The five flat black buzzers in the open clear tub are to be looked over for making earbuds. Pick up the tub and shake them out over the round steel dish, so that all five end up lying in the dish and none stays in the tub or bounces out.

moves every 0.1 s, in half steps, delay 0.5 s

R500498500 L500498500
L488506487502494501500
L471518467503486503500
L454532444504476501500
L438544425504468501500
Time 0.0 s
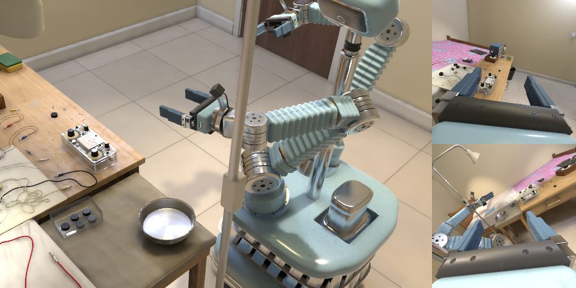C539 R549671614434507425433538563094e653660612 L485670508418507556556500583094e604673512

L431552418504462501500
L429556420501458498500
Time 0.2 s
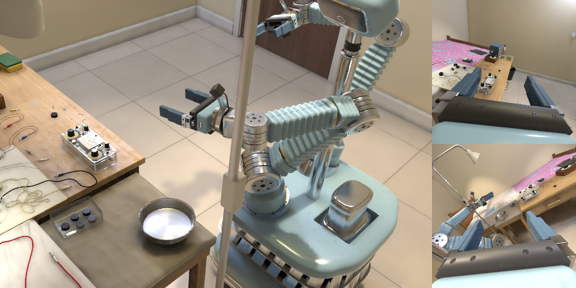C539 R549671614434507425433538563094e653660612 L485670508417507556556500583094e604673512

L432554425501458493500
L434554429501458490500e459482475
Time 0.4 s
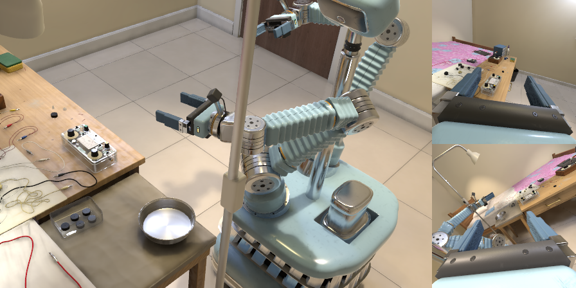C539 R549671614434507425433538563094e653660612 L481673504414505551551500586094e603672510

L440552437499458486500
L445550444499460483500
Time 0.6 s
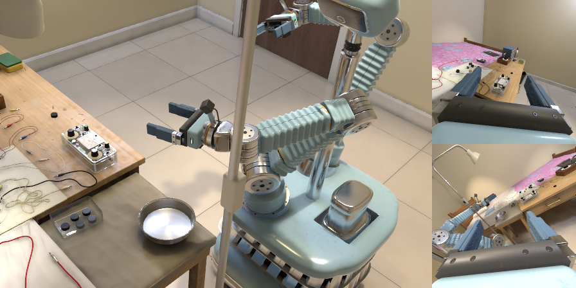C539 R549671614434507425433538563094e653660612 L474678496409504541541499591094e600671508

L451546452499462480500
L456546456500464479485
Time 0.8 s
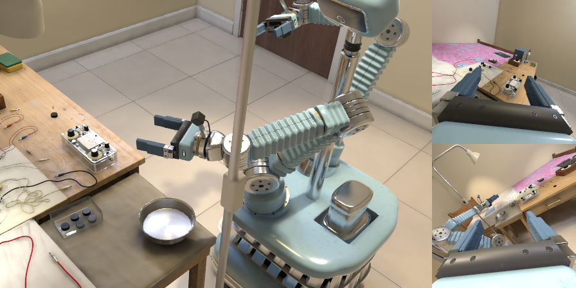C539 R549671614434507425433538563094e653660612 L467683488404505528528498596094e597670504

L461544463503464476500
L464542468504466474478
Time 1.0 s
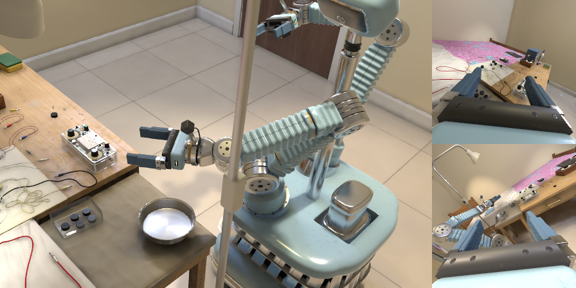C539 R549671614434507425433538563094e653660612 L461689481401508514514497599094e593668501

L467540474504468474500
L472538478505470473483
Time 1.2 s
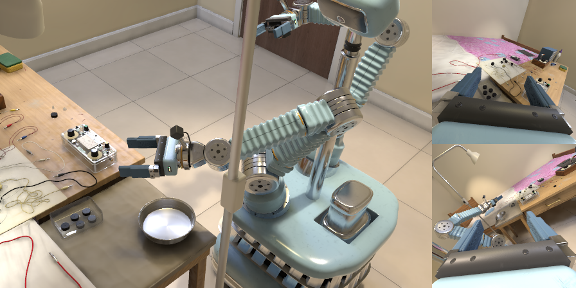C539 R549671614434507425433538563094e653660612 L455694476401514501501497600094e588665500

L476536482508470473500
L478532486509472471483
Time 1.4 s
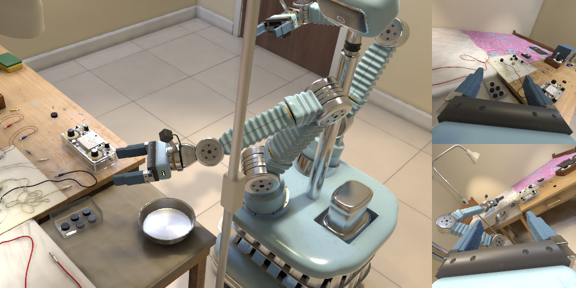C539 R549671614434507425433538563094e653660612 L451699472403522489488497599079e581661503

L479532490512472471500
L481530494512474471484
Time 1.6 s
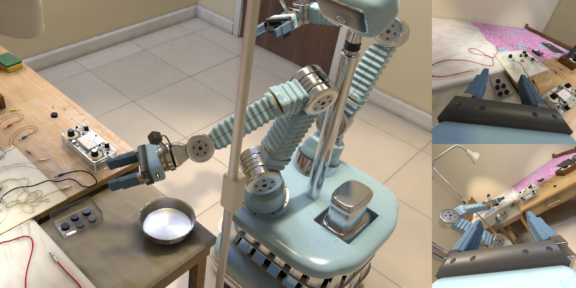C539 R549671614434507425433538563094e653660612 L447703469407531479477497597064e572657509

L484528497514474472500
L486526498515476471500
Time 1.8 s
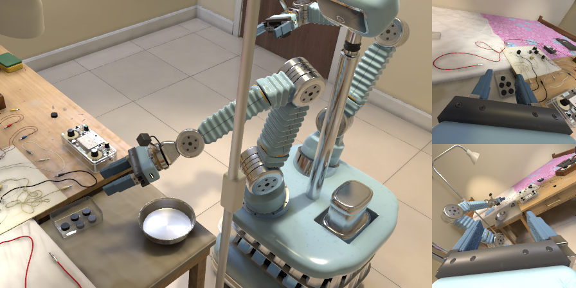C539 R549671614434507425433539563094e653660612 L444707467413540470467498594048e564654514

L487522502515480473500
L490518505514484478500
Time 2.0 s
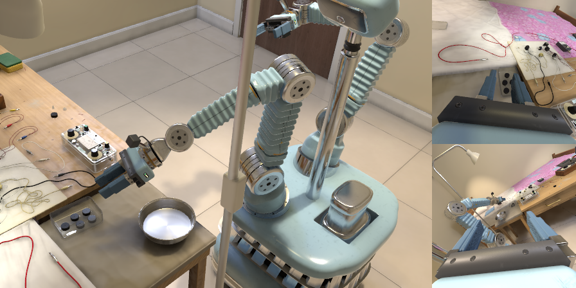C539 R549671614434507425433539563094e653660612 L442711466421550464457498590033e558653516

L495510503509488487500
hold
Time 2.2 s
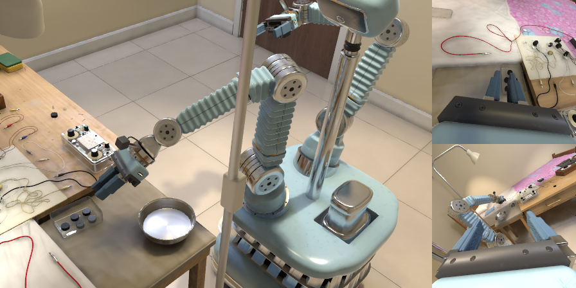C539 R549671614434507425433539563094e653660612 L440715465430559460449499586018e553653515

L501498498
hold
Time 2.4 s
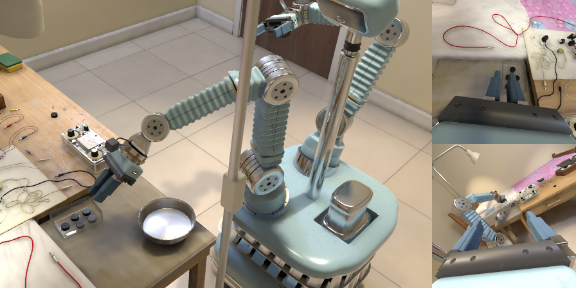C539 R549671614434507425433539563094e653660612 L439717465440568458442500581018e548653513

hold
hold
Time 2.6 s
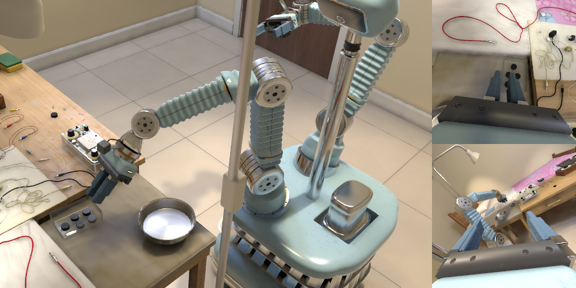C539 R549671614434507425433539563094e653660612 L437719466447574458438500578018e544654511

hold
L501494498
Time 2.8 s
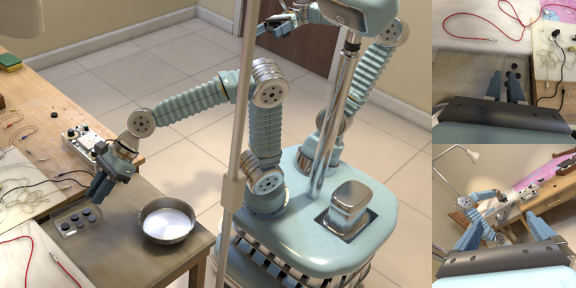C539 R549671614434507425433539563094e653660612 L437720466449575458437500577018e542654510

L503494497
hold
L503496500
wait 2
L494514495
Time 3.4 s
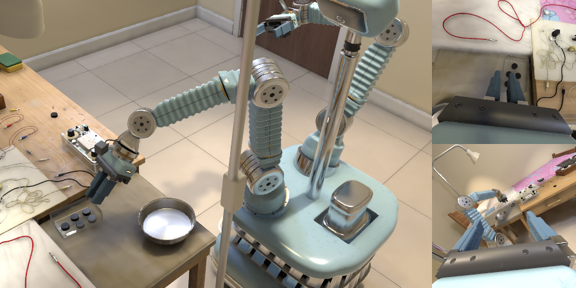C539 R549671614434507425433539563094e653660612 L437720466449575458437500577018e542654510

L485532487
L480552480
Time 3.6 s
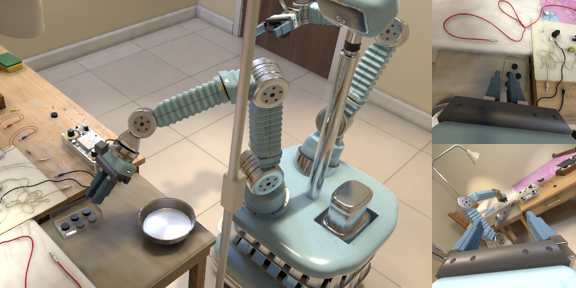C539 R549671614434507425433539563094e653660612 L438719465449575458437500577018e542654510

L477560477
L479554482500502500500
L485542487
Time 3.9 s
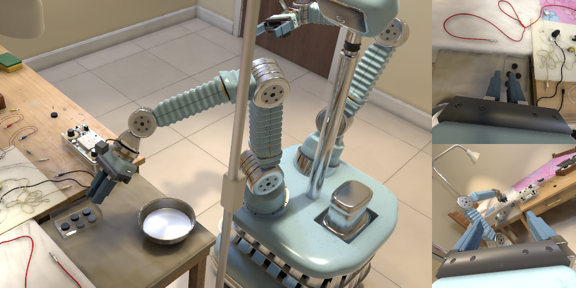C539 R549671614434507425433539563094e653660612 L438719465449575458437500577018e542654510

L491526492
L494514495
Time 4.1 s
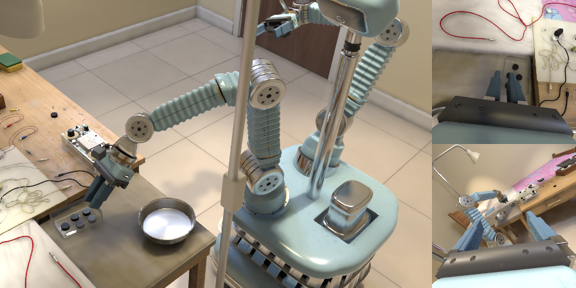C539 R549671614434507425433539563094e653660612 L436724464449575458437500577018e540654509

L498506496
L501500498
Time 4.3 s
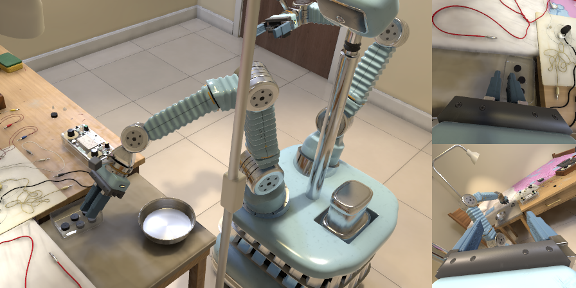C539 R549671614434507425433539563094e653660612 L433731462449575458437500577018e535655507

hold
L502496501502500501482
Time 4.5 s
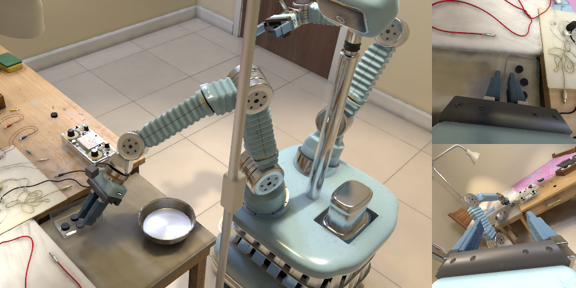C539 R549671614434507425433539563094e653660612 L432735460449575458437501578018e532656506

hold
L501496498500500500500
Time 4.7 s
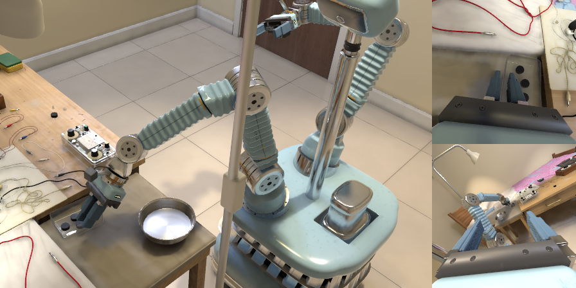C539 R549671614434507425433539563094e653660612 L431736460449575458437500578018e530657505

hold
L501492498
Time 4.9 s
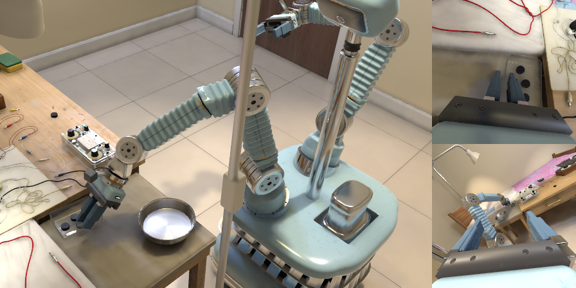C539 R549671614434507425433539563094e653660612 L431737460449575458437500578018e530657505

L502478501
L502460501
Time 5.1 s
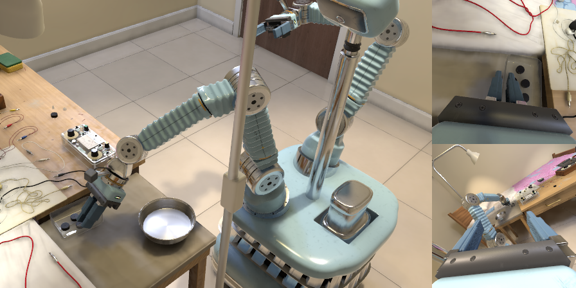C539 R549671614434507425433539563094e653660612 L431737460449575459437500578007e530657505

L502440501
L502430501
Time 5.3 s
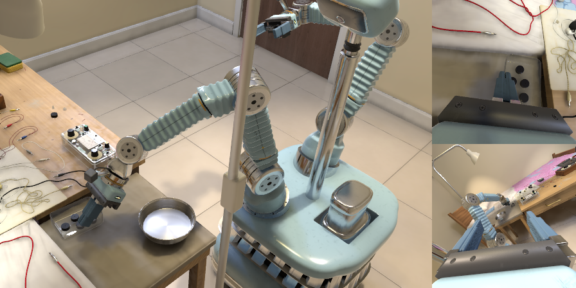C539 R549671614434507425433539563094e653660612 L431736460449575459437500578000e530657505

L501448498
L501478498
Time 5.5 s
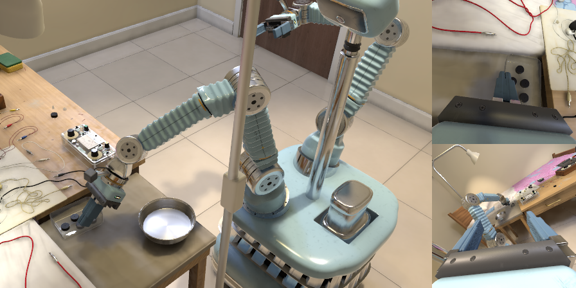C539 R549671614434507425433539563094e653660612 L431736460449575459437500578000e530657505

hold
hold
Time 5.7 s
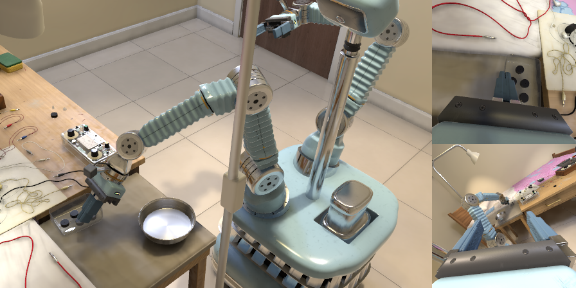C539 R549671614434507425433539563094e653660612 L431732460449575458437500578000e531657505

hold
L506488500495504493500
